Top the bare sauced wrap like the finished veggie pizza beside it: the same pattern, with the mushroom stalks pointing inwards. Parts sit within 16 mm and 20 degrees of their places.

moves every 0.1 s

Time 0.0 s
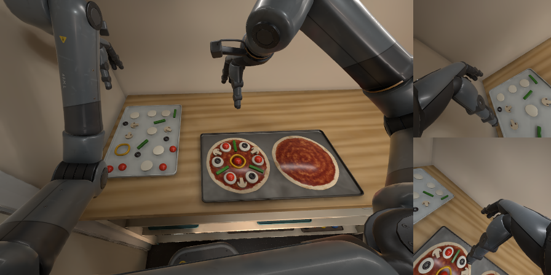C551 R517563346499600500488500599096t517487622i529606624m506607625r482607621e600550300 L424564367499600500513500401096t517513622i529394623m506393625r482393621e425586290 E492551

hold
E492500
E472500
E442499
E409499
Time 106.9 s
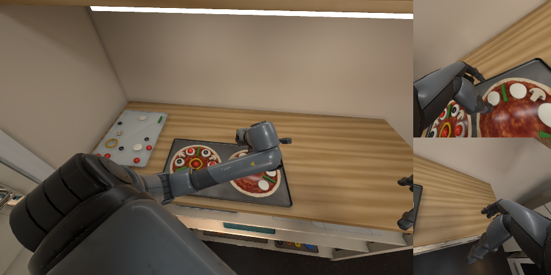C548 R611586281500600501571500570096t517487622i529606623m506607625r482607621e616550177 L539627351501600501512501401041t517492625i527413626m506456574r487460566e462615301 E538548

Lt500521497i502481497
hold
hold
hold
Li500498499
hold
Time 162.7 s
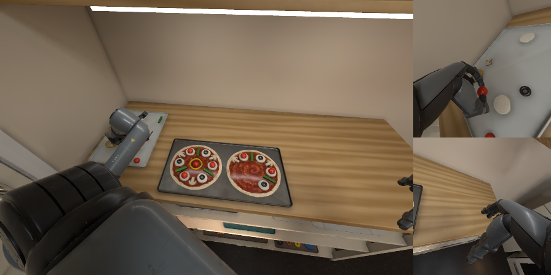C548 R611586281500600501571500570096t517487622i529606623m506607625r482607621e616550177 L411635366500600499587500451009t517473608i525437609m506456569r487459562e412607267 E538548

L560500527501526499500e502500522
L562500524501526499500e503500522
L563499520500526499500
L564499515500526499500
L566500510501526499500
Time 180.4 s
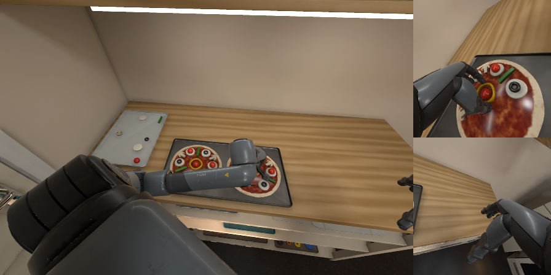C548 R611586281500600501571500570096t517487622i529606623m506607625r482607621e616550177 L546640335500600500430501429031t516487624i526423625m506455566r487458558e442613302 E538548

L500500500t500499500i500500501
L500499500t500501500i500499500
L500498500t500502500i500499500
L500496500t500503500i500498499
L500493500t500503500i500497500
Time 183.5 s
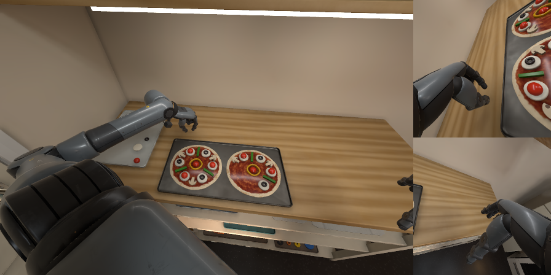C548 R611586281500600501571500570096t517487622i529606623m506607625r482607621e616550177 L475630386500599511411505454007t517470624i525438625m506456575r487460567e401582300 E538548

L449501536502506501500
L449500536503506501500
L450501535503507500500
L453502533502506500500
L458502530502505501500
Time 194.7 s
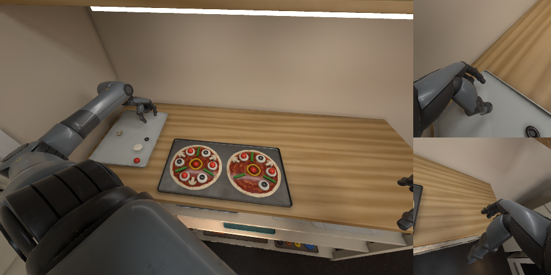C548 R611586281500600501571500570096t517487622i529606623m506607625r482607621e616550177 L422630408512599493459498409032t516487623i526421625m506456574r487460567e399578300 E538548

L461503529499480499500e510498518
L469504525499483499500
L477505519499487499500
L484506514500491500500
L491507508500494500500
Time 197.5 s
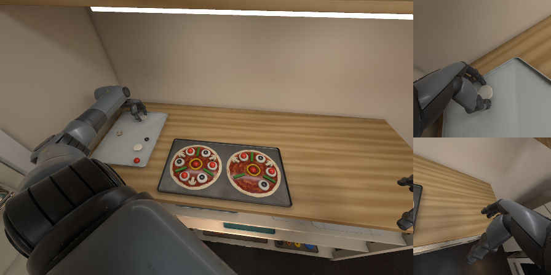C548 R611586281500600501571500570096t517487622i529606623m506607625r482607621e616550177 L408640419517598495487498401021t517479624i526427625m506456573r487460565e407581309 E538548

Lt500495499i499507499m500500497r500500497
L499502499t500495499m500500497r500500497
L499499499m500500497r500500497
L499496499m500500497r500500497
L500491500t501495499m500500497r500499498
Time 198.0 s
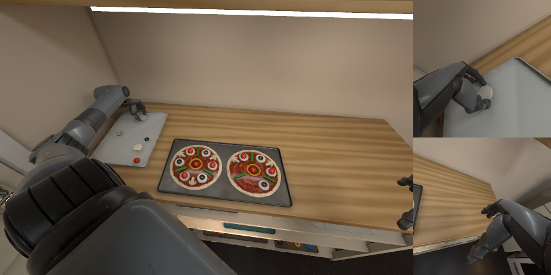C548 R611586281500600501571500570096t517487622i529606623m506607625r482607621e616550177 L408639418517598495487497401020t516479623i526428625m506456568r487460561e407580309 E538548

L501488500
L507486497500502500500
L515485495500504500500m500500499r500499499
L526487491500507500500
L536490488500509500500
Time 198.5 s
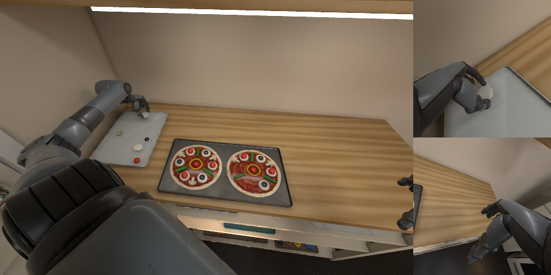C548 R611586281500600501571500570096t517487622i529606623m506607625r482607621e616550177 L417632415516599493479497402020t516478623i526428625m506456566r487458559e403578306 E538548

L545493484500510500500
L552495480500511500500e493500490
L557498476500512499500e494501491
L559499474500513499500
L558500472500514499500
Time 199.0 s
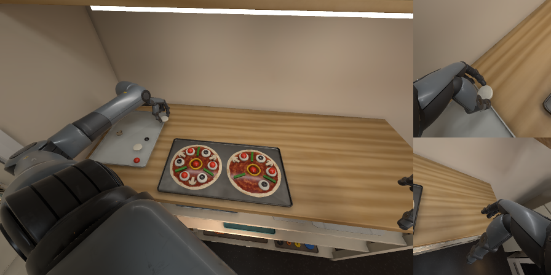C548 R611586281500600501571500570096t517487622i529606623m506607625r482607621e616550177 L447630403514599491458497409020t516478623i526428625m506456566r487458559e400579301 E538548

L557500470500514499500
L556500468500513500500
L556499466499513500500
L554499464499514499500
L553500463500514499500
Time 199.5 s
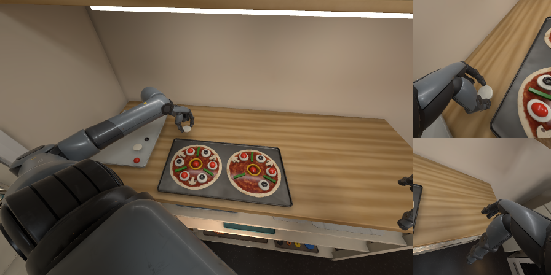C548 R611586281500600501571500570096t517487622i529606623m506607625r482607621e616550177 L477630384511599487436497423020t516478623i526428625m506456566r487458559e401582301 E538548

L552500461500513499500
L551499459500513499500
L549499458500513499500
L547499456500514500500
L546499454500514500500
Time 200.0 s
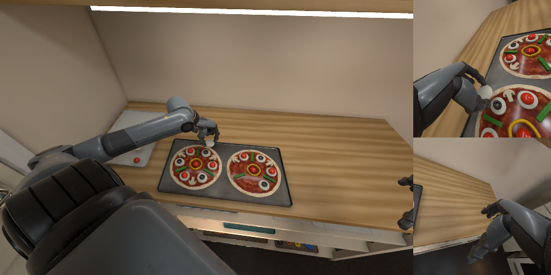C548 R611586281500600501571500570096t517487622i529606623m506607625r482607621e616550177 L504630361507599485419497442020t516478623i526428625m506456566r487458559e405585304 E538548

L545499453500513499500
L543499452499513499500
L541500451499513499500
L537501453500513499500
L533502456500512500500
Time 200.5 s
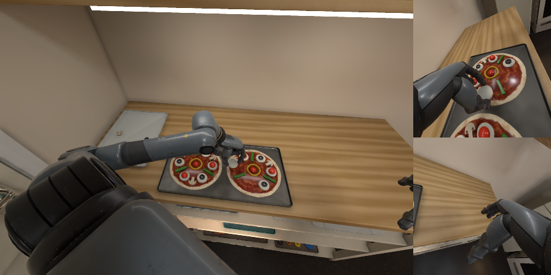C548 R611586281500600501571500570096t517487622i529606623m506607625r482607621e616550177 L526631335504599484407497464020t516478623i526428625m506456566r487458559e414592309 E538548

L527505462500510500500
L521507469499508499500
L515509477499506499500
L510510484500504500500
L505509492500503500500
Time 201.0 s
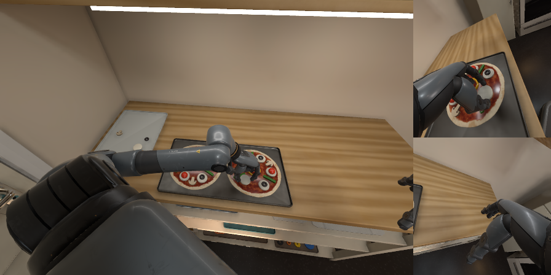C548 R611586281500600501571500570096t517487622i529606623m506607625r482607621e616550177 L535635321501599483403497475020t516478623i526428625m506456566r487458559e422597310 E538548

L502506497
L500504500
hold
hold
L500499500
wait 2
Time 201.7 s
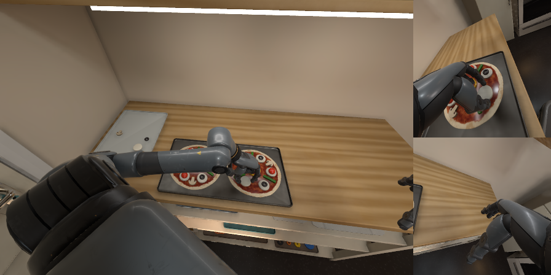C548 R611586281500600501571500570096t517487622i529606623m506607625r482607621e616550177 L535637321502598483403497476020t516478623i526428625m506456566r487458559e423598310 E538548

L501505501
L501509501
L501509501
L500507501
L500504500
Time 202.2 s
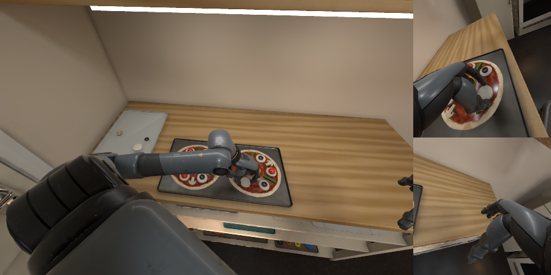C548 R611586281500600501571500570096t517487622i529606623m506607625r482607621e616550177 L536640322501598483403497476020t516478623i526428625m506456566r487458559e423599309 E538548

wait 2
Lt501497500i500503500
L500500499t500501500i500501500
L500499500i500499500
L500498500t500502500i500498500
L500496500t500502500i500497500
L500494500t500503500i500497500
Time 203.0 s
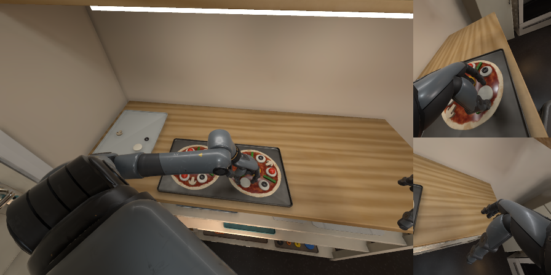C548 R611586281500600501571500570096t517487622i529606623m506607625r482607621e616550177 L536639322501598483403497476023t516481623i526426625m506456566r487458559e423599309 E538548

L500490500t500506500i500495500m500500503r500501503
L499487500m500500506r500501505
L499487502m500500506r500501505
L498488504500498500500t501502500m500500505r500500504
L493491511501495500500m500500503r500500503
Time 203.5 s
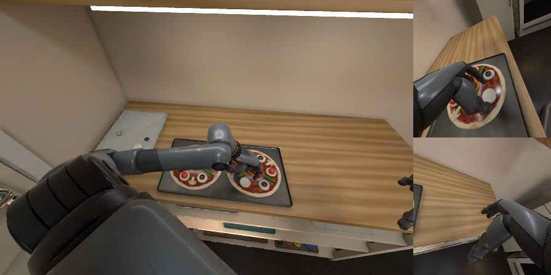C548 R611586281500600501571500570096t517487622i529606623m506607625r482607621e616550177 L535633322502599483403497475031t516486623i526421625m506456573r487459564e423597311 E538548

L486493520501493500500m500500502
L480494528501490500500
L475495534501487500500
L468497540502485501500
L462499543502483501500
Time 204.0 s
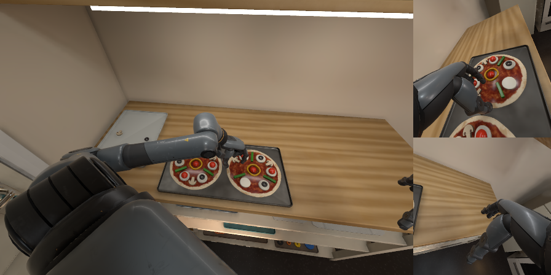C548 R611586281500600501571500570096t517487622i529606623m506607625r482607621e616550177 L524630339505599486411498455032t517487623i526421625m506456574r487459566e414592308 E538548

L457500544502481501500
L453500543502481501500
L450500540502481502500
L447501536502481502500
L444501531502481502500
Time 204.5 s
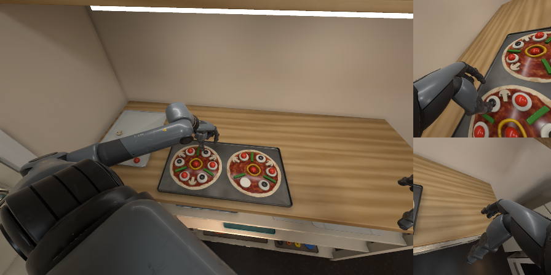C548 R611586281500600501571500570096t517487622i529606623m506607625r482607621e616550177 L498630361507599491432499427032t517487623i526421625m506456574r487459566e402586297 E538548

L441501526502480503500
L439500520502480503500
L438500515502481502500
L436501510501481503500
L436501505501480503500
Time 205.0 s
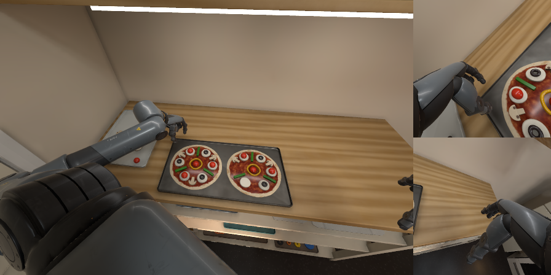C548 R611586281500600501571500570096t517487622i529606623m506607625r482607621e616550177 L464630372506600497462499407032t517487623i526421625m506456574r487459566e394584281 E538548

L436501500501480503500
L437501496501481503500
L441502493501482503500
L447503491500484503500
L455505490500486502500
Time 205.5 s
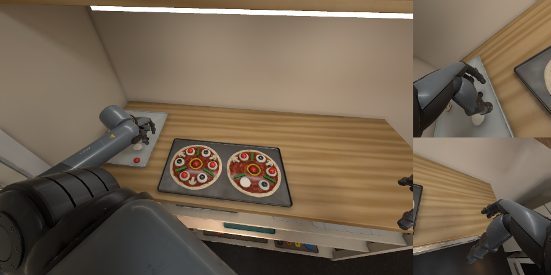C548 R611586281500600501571500570096t517487622i529606623m506607625r482607621e616550177 L431630370502600500496500400032t517487623i526421625m506456574r487459566e392583263 E538548

L463506490500488502500
L473506492500491502500
L481507494500494501500
L490507497500496501500
L497506499
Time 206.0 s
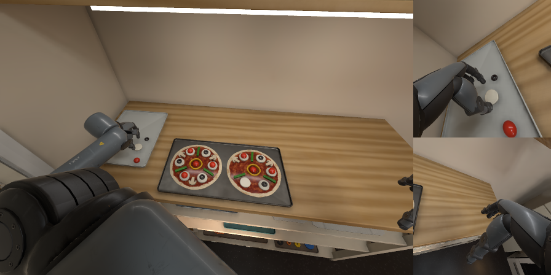C548 R611586281500600501571500570096t517487622i529606623m506607625r482607621e616550177 L417633366500600500512500401032t517487623i526421625m506456574r487459566e393585255 E538548

L500503500500499500500
L500501500
hold
hold
L501505498
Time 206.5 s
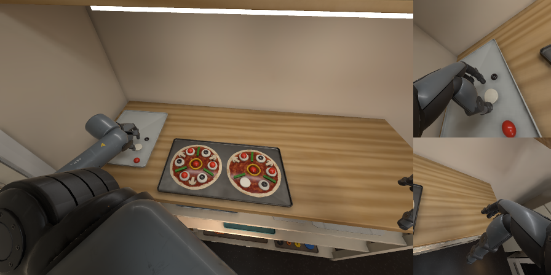C548 R611586281500600501571500570096t517487622i529606623m506607625r482607621e616550177 L417635366500600500513500401032t517487623i526421625m506456574r487459566e394585255 E538548

L502511497
L501513498
L500511499
L500508500
L500506500
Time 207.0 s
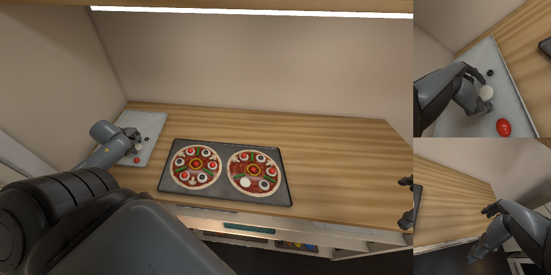C548 R611586281500600501571500570096t517487622i529606623m506607625r482607621e616550177 L418640366500600500513500401032t517487623i526421625m506456574r487459566e395587254 E538548

hold
Li500499500
hold
Li500499500
Lt500497500i500503500
Lt500495500i500505500
L500502500
Lt500495500i500505500
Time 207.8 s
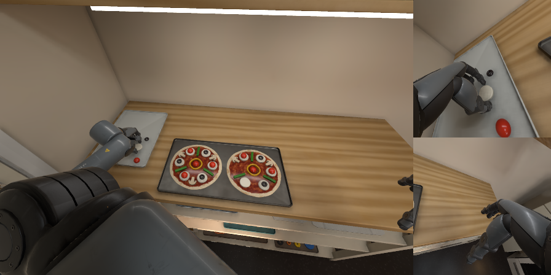C548 R611586281500600501571500570096t517487622i529606623m506607625r482607621e616550177 L418640366500600501513501401027t517483623i526424625m506456574r487459566e395588254 E538548

Lt500496500i500505500
Lt500496500i500505500
Li500505500
Lt500496500i499506500
Lt500498500i500504499
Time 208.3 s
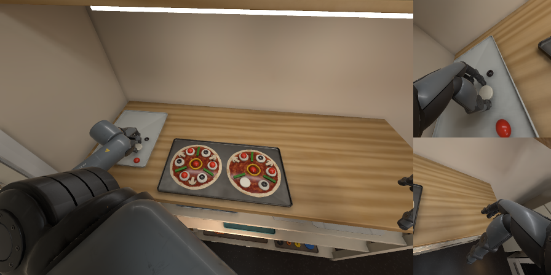C548 R611586281500600501571500570096t517487622i529606623m506607625r482607621e616550177 L418640366500600501513501401022t517480624i526427626m506456574r487459566e395588254 E538548

Lt501495499i500507498m500500497r500500497
hold
Lt501494499i500507499m500500497r500500497
Lm500500497r500500497
Lm500500497r500500497
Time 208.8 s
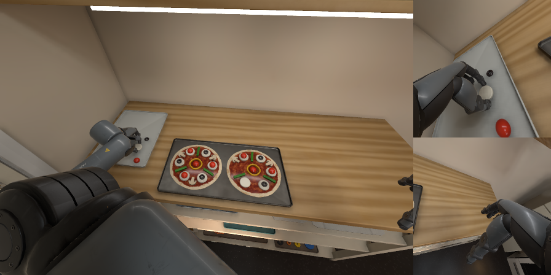C548 R611586281500600501571500570096t517487622i529606623m506607625r482607621e616550177 L418640366500600501512501401021t517480623i526429625m506456570r487459562e395588254 E538548

hold
Lm500500497r500499498
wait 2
L500499499
L500495499
L499491500
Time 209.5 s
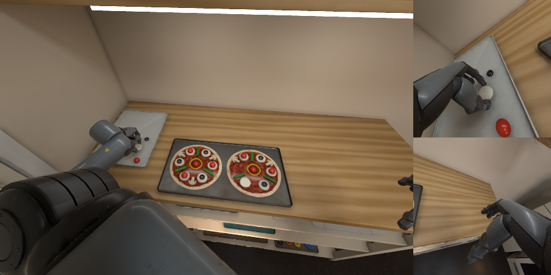C548 R611586281500600501571500570096t517487622i529606623m506607625r482607621e616550177 L418639365500600500513500401021t517480623i526430625m506456567r487458560e395587254 E538548

L500489500e496492503
L506487503500502500500
L513486506500505500500
L522487511500508500500
L532489514500510500500
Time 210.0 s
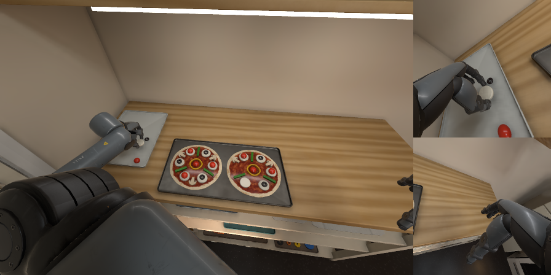C548 R611586281500600501571500570096t517487622i529606623m506607625r482607621e616550177 L423633368500600500506500400021t517480623i526430625m506456567r487458560e393585258 E538548

L542492517500512500500
L550494518500514500500
L556496516500515500500
L560498513500516499500e506501540
L562499508500516499500e508500539
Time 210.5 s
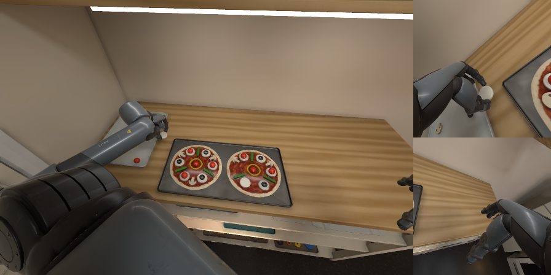C548 R611586281500600501571500570096t517487622i529606623m506607625r482607621e616550177 L451630376500600500480500402021t517480623i526430625m506456567r487458560e394585278 E538548

L562500503500517499500
L562500497500517499500
L562499491500516499500
L561499485501516499500
L559500479501517499500
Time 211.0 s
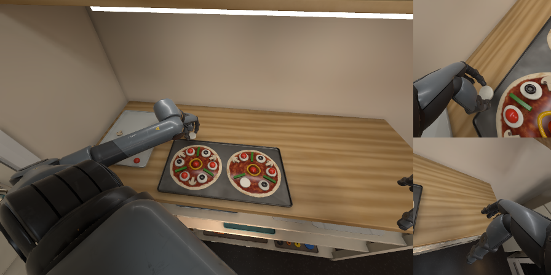C548 R611586281500600501571500570096t517487622i529606623m506607625r482607621e616550177 L484630374500600500451500413021t517480623i526430625m506456567r487458560e402587295 E538548

L557499472500517499500
L554499467500517499500
L551499463500517499500
L547500460500516499500
L540502460500515499500
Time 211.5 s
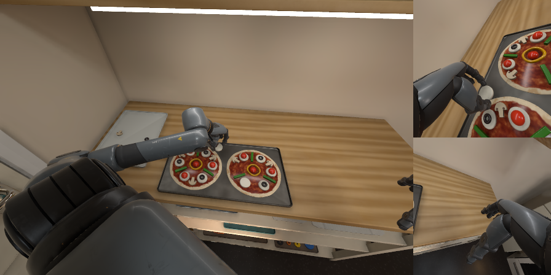C548 R611586281500600501571500570096t517487622i529606623m506607625r482607621e616550177 L513630356500600501426501433021t517480623i526430625m506456567r487458560e412592305 E538548

L534504462499514499500
L528505467499511499500
L522507473500509500500
L515508480500507500500
L510508486500506499500
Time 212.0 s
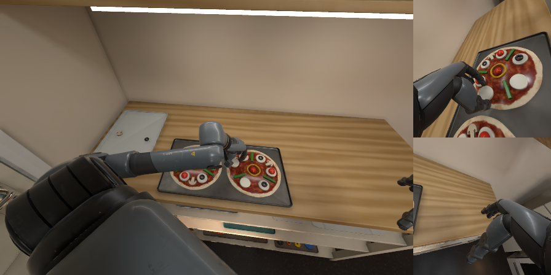C548 R611586281500600501571500570096t517487622i529606623m506607625r482607621e616550177 L527634339500600500414500449021t517480623i526430625m506456567r487458560e419597307 E538548

L505508492499504499500
L502506497
L500503500500501500500
hold
hold
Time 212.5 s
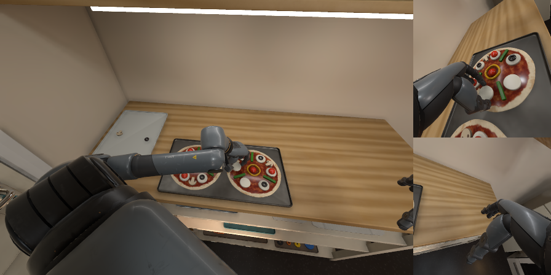C548 R611586281500600501571500570096t517487622i529606623m506607625r482607621e616550177 L529636337501600500412501452021t517480623i526430625m506456567r487458560e419598307 E538548

hold
L499506501
L499511502
L500510501
L500507500
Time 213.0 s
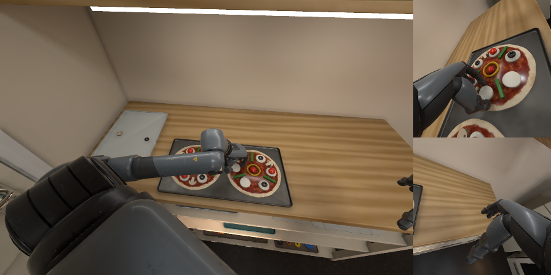C548 R611586281500600501571500570096t517487622i529606623m506607625r482607621e616550177 L528640338501600500412501452021t517480623i526430625m506456567r487458560e419598306 E538548

L500504500
hold
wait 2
Lt501497500i500503500
L500500500t500499500i500500501
Lt500501500i500499500
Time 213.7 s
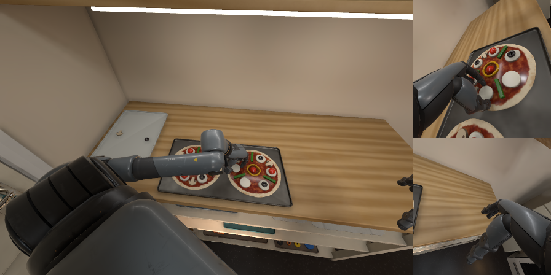C548 R611586281500600501571500570096t517487622i529606623m506607625r482607621e616550177 L529640338501600500412501452021t516480623i526429625m506456567r487458560e420599306 E538548

L500499500t500502500i500498500
L500497500t500502500i500497499
L500494501t500503500i500497500
L499490501t500504500i500495500m500500503r500501503
L499487500t500502500m500500505r500501505
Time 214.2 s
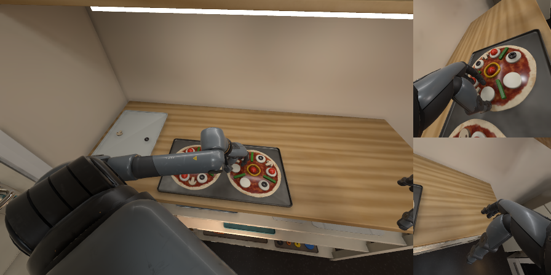C548 R611586281500600501571500570096t517487622i529606623m506607625r482607621e616550177 L528638338501600500412501452027t516484623i526425625m506456567r487459560e419598307 E538548

L499487501500499500500m500500506r500501505
L497488504500498500500t501500500m500500505r500500504
L491490512500496500500
L484492520500495500500m500500502
L477494528500493500500
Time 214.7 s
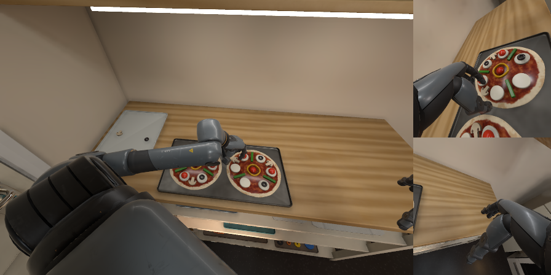C548 R611586281500600501571500570096t517487622i529606623m506607625r482607621e616550177 L524632343501600500415501448029t517485623i526423625m506456574r487459566e417595307 E538548

L471496534500490500500
L463498540499488500500
L457499544500487501500
L452500543500486501500e481484491
L449501542500486500500
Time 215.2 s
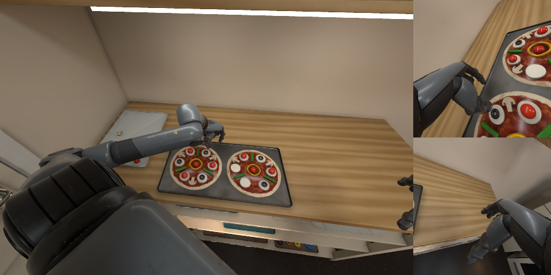C548 R611586281500600501571500570096t517487622i529606623m506607625r482607621e616550177 L504630365501600500429500430029t517485623i526423625m506456575r487459566e407588304 E538548

L447501540500486500500
L444500537501486501500
L442500533501485501500
L441501529500485501500
L438501525500486501500
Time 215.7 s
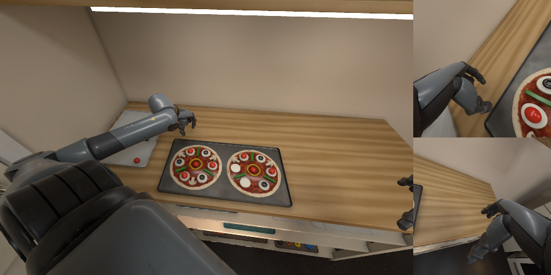C548 R611586281500600501571500570096t517487622i529606623m506607625r482607621e616550177 L473630384501600500450500413029t517485623i526423625m506456575r487459566e399583296 E538548

L437501522500486501500
L436501517500485501500
L435500513500485501500
L434500509500486500500
L434500506500486500500
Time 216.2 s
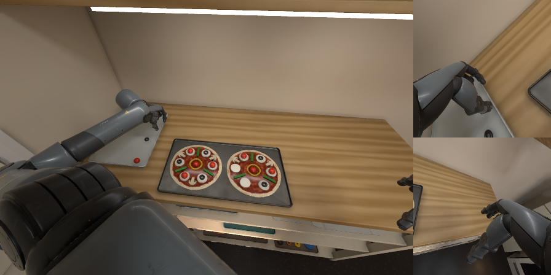C548 R611586281500600501571500570096t517487622i529606623m506607625r482607621e616550177 L438630393501600500475500403029t517485623i526423625m506456575r487459566e394581287 E538548

L433501501500486501500
L434501498500486501500e493495484
L438501495500486501500e494495484
L443501493500488501500e495497486
L451503492500490501500e497499488
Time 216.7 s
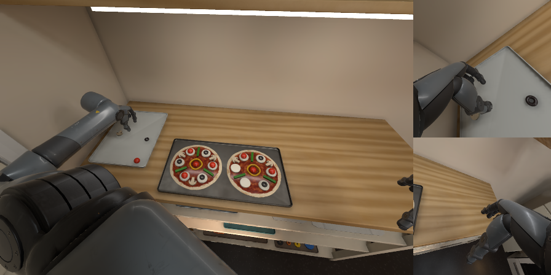C548 R611586281500600501571500570096t517487622i529606623m506607625r482607621e616550177 L403630392501600500500500400029t517485623i526423625m506456575r487459566e391578278 E538548

L460505492500491501500e498500491
L470505494500493500500
L479506496500495500500
L488506497500496501500
L496506499
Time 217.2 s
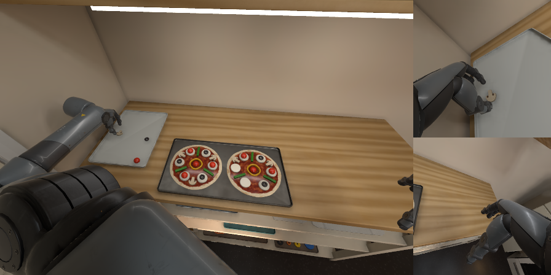C548 R611586281500600501571500570096t517487622i529606623m506607625r482607621e616550177 L388633389500600500513500401029t517485623i526423625m506456575r487459566e391579274 E538548

hold
L500501500500500500500
hold
hold
L501505500i500501500
L502510500t500496500i500505499m500500499r500500499
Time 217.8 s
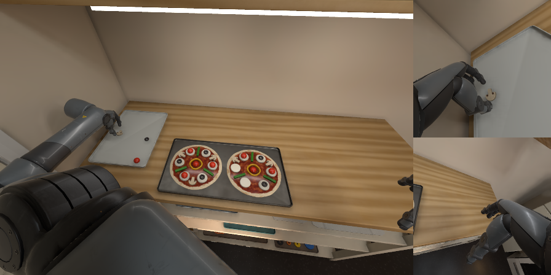C548 R611586281500600501571500570096t517487622i529606623m506607625r482607621e616550177 L387635389500600500513500401029t517485623i526423625m506456575r487459566e391580274 E538548

L502511500t500498500i500502500m500499500r500500501
L501511500t500496500i500504500m500500499r500501500
L500509500t500501500i500499500m500500501r500500501
L500506500t500501500i500499500
hold
